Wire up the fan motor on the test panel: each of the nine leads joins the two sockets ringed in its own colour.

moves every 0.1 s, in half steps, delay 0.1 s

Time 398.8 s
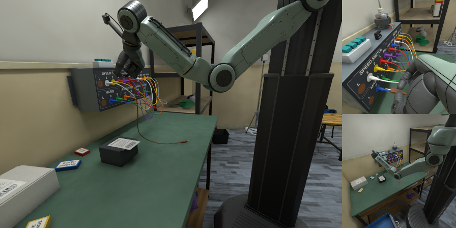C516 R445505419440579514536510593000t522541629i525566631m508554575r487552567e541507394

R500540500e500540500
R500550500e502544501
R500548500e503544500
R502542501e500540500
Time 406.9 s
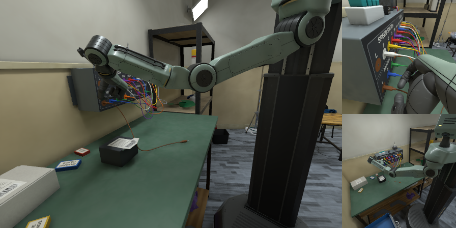C516 R427528419450583525549503587006t520538629i524573632m508553578r486551570e525507391

R504514544484496495500t501494500m500500507r501499506
R505510536484494495500t500498499r501499505
R503502515t500501499m499501503r500499504
R502500501497500500500i500500499
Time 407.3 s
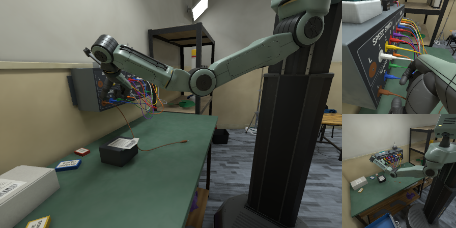C516 R429530425451586516547510588019t522529629i523583631m508552588r487549578e526510396

hold
hold
hold
hold
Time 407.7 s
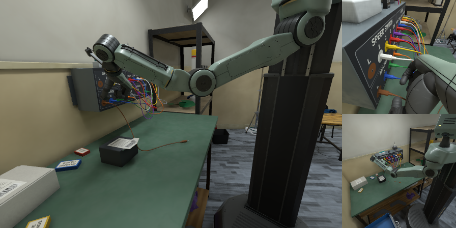C516 R429530425451586515547511588018t522530629i523583630m507552589r487549579e526510397

R503498500
hold
hold
hold
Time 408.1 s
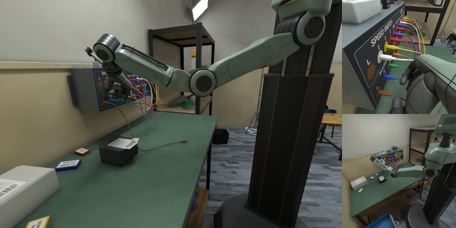C516 R429530425451586515547511588018t522530629i523583630m507552589r487549579e526511397

R500496500
R500484500e500484500
R500470500e500470500
R500456500e500460500
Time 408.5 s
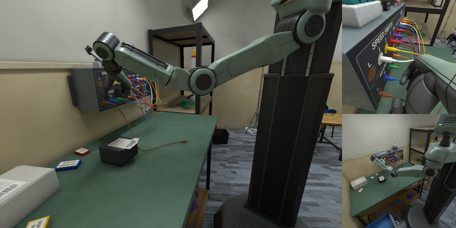C516 R429527425451586515547511588018t522530629i523583630m507552589r487549579e526509397

R500448500e497456500
R500454500e497458500
R501464498e500464500
R500466500i500499501e502464501
